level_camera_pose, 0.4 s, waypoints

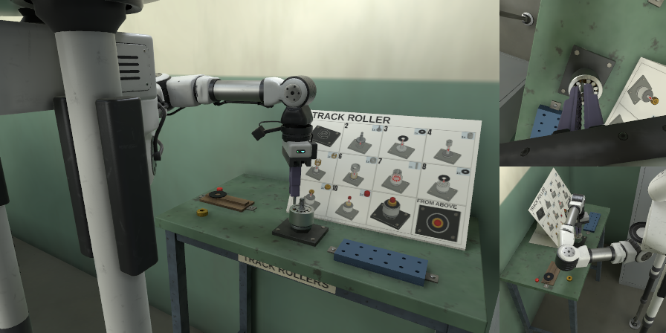R 104 275 731, 1 100 1, -5 0 100, 6. Base. Camera 387, 0 29 96, 100 0 0
R526569433501600501495500600006 B500500500

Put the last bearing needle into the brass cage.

R526570433501600501495500600000
